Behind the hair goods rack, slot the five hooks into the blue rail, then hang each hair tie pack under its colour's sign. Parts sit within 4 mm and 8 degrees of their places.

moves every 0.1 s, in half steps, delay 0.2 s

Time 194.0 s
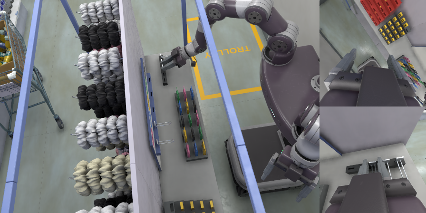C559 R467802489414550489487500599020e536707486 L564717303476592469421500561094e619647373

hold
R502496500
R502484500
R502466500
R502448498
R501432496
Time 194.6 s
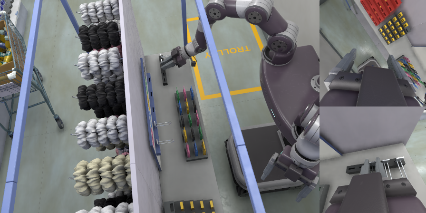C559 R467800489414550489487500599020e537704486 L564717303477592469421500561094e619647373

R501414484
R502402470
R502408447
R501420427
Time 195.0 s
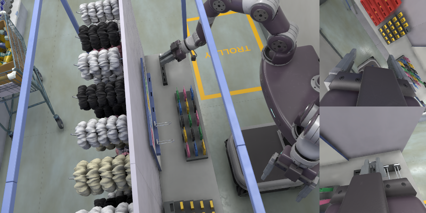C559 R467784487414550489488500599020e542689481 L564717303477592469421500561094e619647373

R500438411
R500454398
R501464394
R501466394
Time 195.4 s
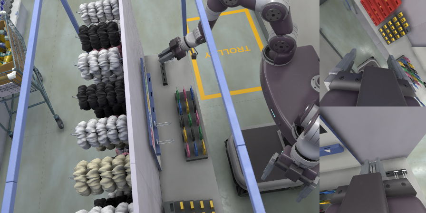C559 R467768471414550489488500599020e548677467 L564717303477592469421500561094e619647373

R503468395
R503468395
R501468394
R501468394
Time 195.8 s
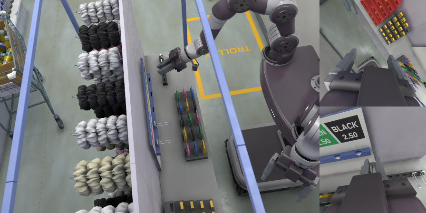C559 R467761447414550489488500599020e552672452 L564717303477592469421500561094e619647373

R503468395
R501468396
R498472400
R495478407
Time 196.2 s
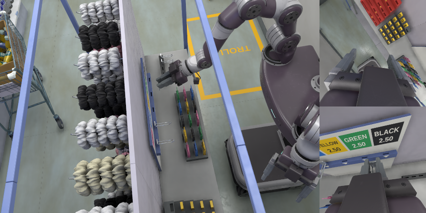C559 R467754423414550489488500599020e556669440 L564717303477592469421500561094e619647373

R486486424
R480494443
R480498466
R487500483
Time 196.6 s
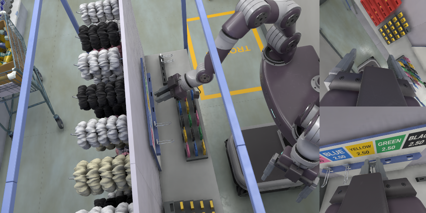C559 R465751404414550489488500599020e555670431 L564717303476592469421500561094e619647373

R495500493
R500498500
hold
hold
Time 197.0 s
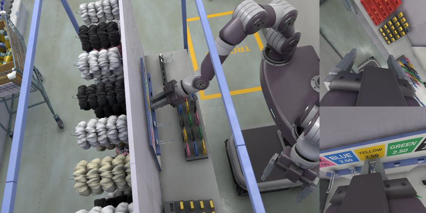C559 R462751400414550489488500599020e553672430 L564717303476592469421500561094e619647373

hold
hold
R502498502
R501498504
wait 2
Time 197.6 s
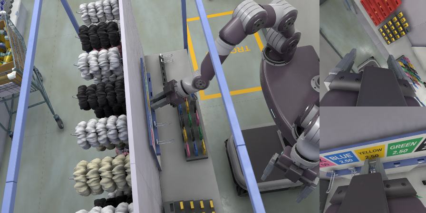C559 R462751401414550489487500599020e553672430 L564717303476592469421500561094e619647373

hold
R502500500
R500504500
R498506500
R498508500
R500508502
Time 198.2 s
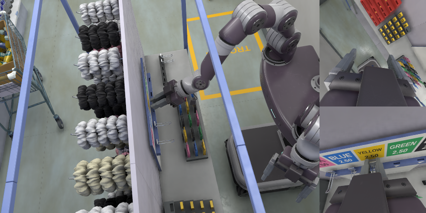C559 R462752401414550489488500599020e553672430 L564717303476592469421500561094e619647373

R502508502
R504510503
R502510500
R502510500
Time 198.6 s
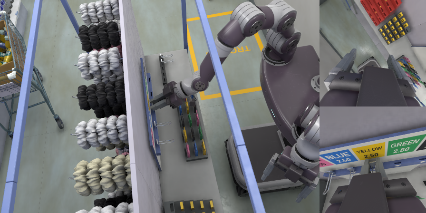C559 R461754401414550489488500599020e552674429 L564717303476592469421500561094e619647373

R502508502
R502508502
R502508500
R502506500
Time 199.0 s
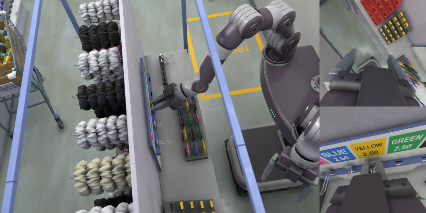C559 R461757401414550489488500599020e551675429 L564717303476592469421500561094e619647373

hold
hold
R504500503500500500510
R504500503500500500509
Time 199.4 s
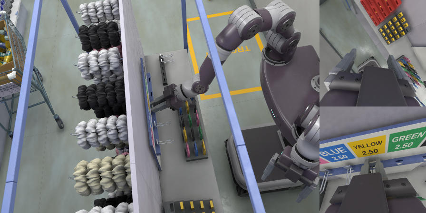C559 R461758400414550489488500599020e550676428 L564717303476592469421500561094e619647373

hold
hold
R508494501
R518488503
R539480507
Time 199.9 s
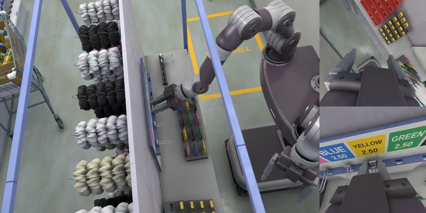C559 R462758401414550489488500599029e551676428 L564717303476592469421500561094e619647373

R563474512
R571474523
R561480544
R543490567
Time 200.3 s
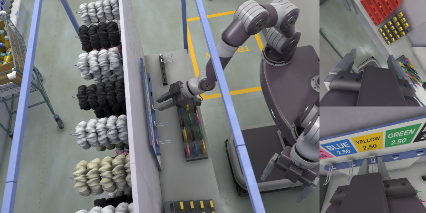C559 R472754402414550489487500599029e559669431 L564717303477592469421500561094e619647373

R520500589
R504512600
R495522605
R493530602
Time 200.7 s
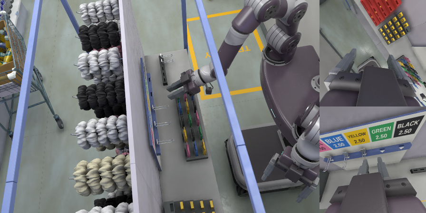C559 R479752418414550489487500599029e563665441 L564717303476592470421500561094e619647373

R492534600
R492534598
R492536598
R492536598
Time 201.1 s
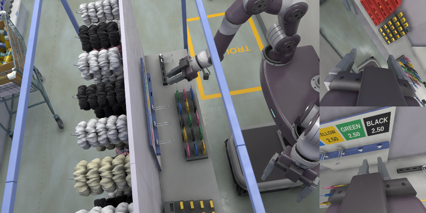C559 R478759440414550488487501599029e557669452 L564717303476592470421500561094e619647373

R492536596
R490536596
R490536596
R490538596
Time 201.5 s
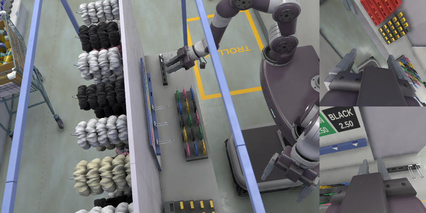C559 R476768462414550488487501599029e551676466 L564717303476592469421500561094e619647373

R491544594
R490552586
R489560579
R489564569
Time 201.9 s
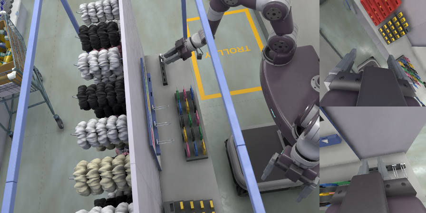C559 R474778483414550488487501599029e546686481 L564717303476592469421500561094e619647373

R490560555
R493546539
R496528524
R498512512
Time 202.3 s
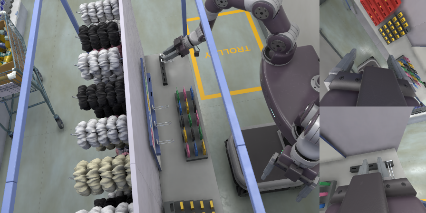C559 R471791497414550488487501599029e543699491 L564717303476592469421500561094e619647373

R500504502
hold
hold
hold
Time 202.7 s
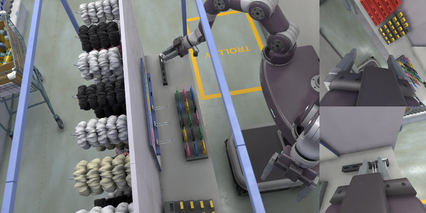C559 R471795500414550489487500599029e542702492 L564717303476592469421500561094e619647373

hold
hold
R501496496
hold
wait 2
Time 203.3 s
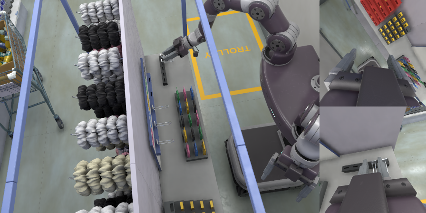C559 R471794499414550489487500599029e542701492 L564717303476592469421500561094e619647373

R494510499
R488522498
R484528497
R484528497
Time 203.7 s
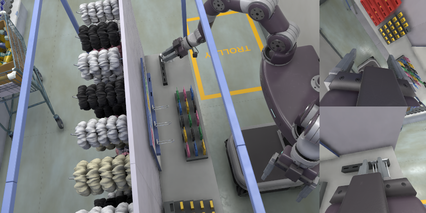C559 R469797499414550489487500599029e541704492 L564717303476592469421500561094e619647373

R488520498
R494510499
hold
hold
